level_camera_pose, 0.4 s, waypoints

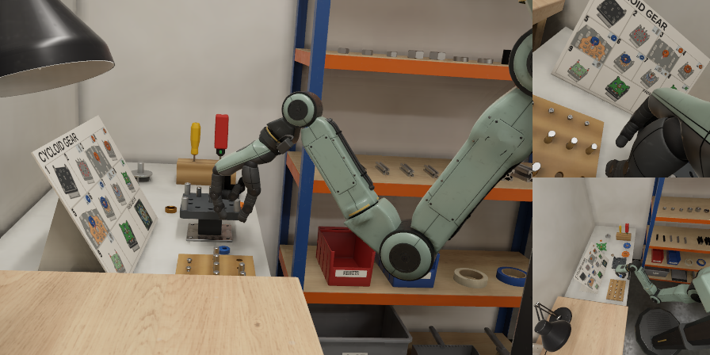R -45 369 1077, -1 100 1, -98 -1 22, 10, tips 20 35 149, 20 77 151, 8 52 90, -13 49 79. Base. Camera 487, 2 26 97, 100 -7 0
R489592519499600501402499522010t500500500i500500500m500500500r500500500 B500500500

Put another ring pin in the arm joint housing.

R495602499500600500402500522010t500499500i500500499
